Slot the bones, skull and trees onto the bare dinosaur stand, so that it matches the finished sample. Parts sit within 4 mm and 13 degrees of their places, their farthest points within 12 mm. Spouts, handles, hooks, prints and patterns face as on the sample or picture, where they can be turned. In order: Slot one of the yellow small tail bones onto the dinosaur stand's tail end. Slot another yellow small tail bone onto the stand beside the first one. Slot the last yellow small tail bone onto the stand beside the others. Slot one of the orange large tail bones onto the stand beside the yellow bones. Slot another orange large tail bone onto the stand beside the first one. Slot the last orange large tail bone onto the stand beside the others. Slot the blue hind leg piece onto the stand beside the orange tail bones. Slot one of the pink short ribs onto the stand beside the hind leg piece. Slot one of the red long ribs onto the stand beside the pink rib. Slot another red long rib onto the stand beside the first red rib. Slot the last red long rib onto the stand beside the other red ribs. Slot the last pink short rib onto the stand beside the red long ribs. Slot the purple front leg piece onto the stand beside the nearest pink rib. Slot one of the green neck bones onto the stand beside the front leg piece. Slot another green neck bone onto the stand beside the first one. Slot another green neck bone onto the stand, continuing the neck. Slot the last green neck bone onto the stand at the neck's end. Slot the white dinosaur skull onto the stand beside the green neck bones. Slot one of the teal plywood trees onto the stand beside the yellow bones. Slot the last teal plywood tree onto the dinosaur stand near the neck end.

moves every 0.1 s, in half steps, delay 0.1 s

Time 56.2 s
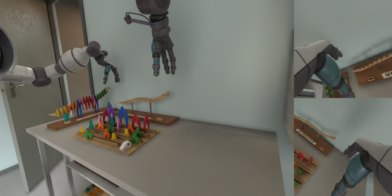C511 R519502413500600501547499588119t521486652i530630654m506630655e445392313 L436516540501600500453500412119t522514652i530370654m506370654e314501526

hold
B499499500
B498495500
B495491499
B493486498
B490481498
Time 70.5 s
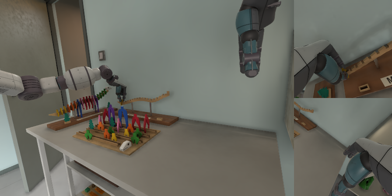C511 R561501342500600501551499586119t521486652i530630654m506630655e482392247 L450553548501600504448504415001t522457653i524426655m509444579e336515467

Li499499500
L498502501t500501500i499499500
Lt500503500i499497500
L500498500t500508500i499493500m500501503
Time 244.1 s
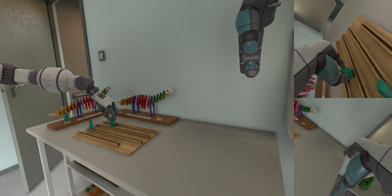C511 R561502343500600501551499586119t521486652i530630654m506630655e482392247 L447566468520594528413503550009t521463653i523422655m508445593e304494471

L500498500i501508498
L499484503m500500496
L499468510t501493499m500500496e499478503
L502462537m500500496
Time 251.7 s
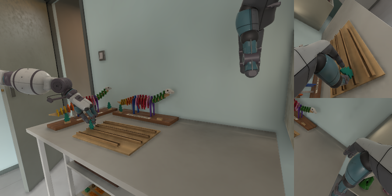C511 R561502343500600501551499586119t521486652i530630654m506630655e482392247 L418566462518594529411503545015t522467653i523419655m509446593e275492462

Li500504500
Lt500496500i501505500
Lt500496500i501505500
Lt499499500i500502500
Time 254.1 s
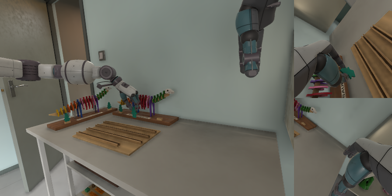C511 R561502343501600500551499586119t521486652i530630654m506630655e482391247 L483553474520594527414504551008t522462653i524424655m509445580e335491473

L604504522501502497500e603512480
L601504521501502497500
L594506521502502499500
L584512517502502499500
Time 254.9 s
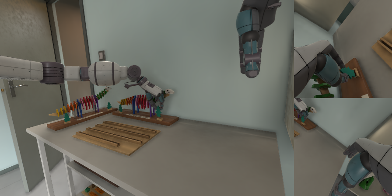C511 R561502343500600500551499586119t521486652i530630654m506630655e482391247 L517557480521594525416505554008t522462653i524424655m509445580e374497462

hold
hold
L504504495501502497500
L507506493
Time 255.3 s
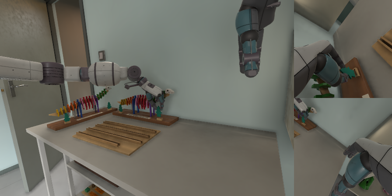C511 R561502343500600501551499586119t521486652i530630654m506630655e482392247 L517557480522594526416505554008t522462653i524424655m509445580e375498462

L506510494
L502510499e500498500
L500512500
L500510500
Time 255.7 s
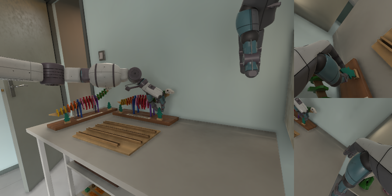C511 R561502343500600501551499586119t521486652i530630654m506630655e482392247 L518559479524594526417506555008t522462653i524424655m509445580e375499461

hold
hold
hold
L500508500t502488497i502513496m500499499
L500514500t502487497i502514496
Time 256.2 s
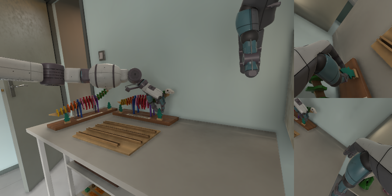C511 R561502343500600501551499586119t521486652i530630654m506630655e482392247 L518560479524594526417506555008t522462653i524424655m509445580e375499461

L500518500t502486496i502515495
L501516502
hold
hold
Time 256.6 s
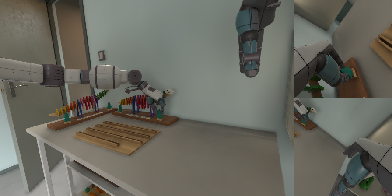C511 R561501343501600501551499586119t521486652i530630654m506630655e482392247 L518562479524594526417506555007t521462653i524425655m509444579e376501461

hold
Lt502489498i501510497
L500506500t501496499i501503499
Lt500501500i500499500
L501504502
Lt500501500
L500500500t500501500i500499500
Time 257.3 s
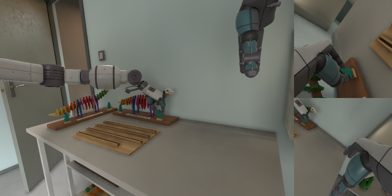C511 R561502343500600501551499586119t521486652i530630654m506630655e482392247 L518562479524594526417506555010t521464653i524423655m509444579e376501461

L500488500t500503500i499497500
L500470500t501507500i499491500m500502503
L499446498t500510500i498488500m500501504
L494430494i499489500m500501510e489460512
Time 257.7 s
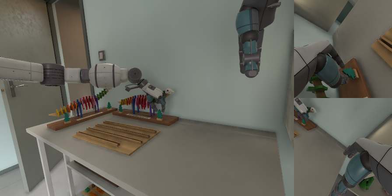C511 R561502343500600501551499586119t521486652i530630654m506630655e482392247 L518558479524594526417506555017t521469653i523418655m509445580e375499461

L485418481t500504500i499494500m500501509e476446518
L475410468m500500509e462442522
L464416451e453448523
L457428444e447454522
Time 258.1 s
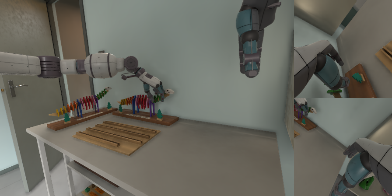C511 R561502343500600501551499586119t521486652i530630654m506630655e482392247 L514541474524593527417506555026t521475653i522410655m509446591e370489465

L456450442e452462518
L460468447e459474514
L469484458e466484510
L479492471
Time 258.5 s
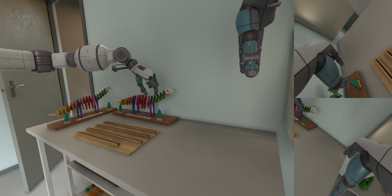C511 R561501343500600501551499586119t521486652i530630654m506630655e482392247 L505530462524593527417505555027t521475653i522410655m509446592e360480469

L489500483
hold
hold
hold
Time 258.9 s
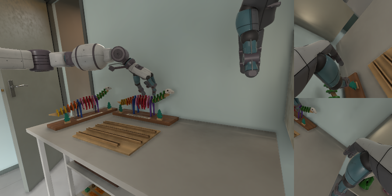C511 R561502343500600501551499586119t521486652i530630654m506630655e482392247 L503530459524594526417506555027t521475653i522410655m509445592e357479470

hold
hold
hold
hold
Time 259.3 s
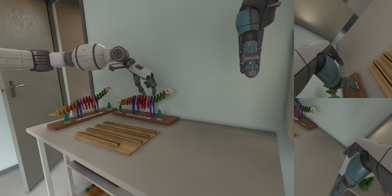C511 R561502343500600501551499586119t521486652i530630654m506630655e482392247 L503530459524594526417506555027t521475653i522410655m509445592e357479470

hold
hold
hold
hold
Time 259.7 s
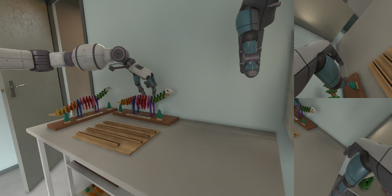C511 R561502343500600501551499586119t521486652i530630654m506630655e482392247 L503530459523594526417506555027t521475653i522410655m509445592e357479470

done
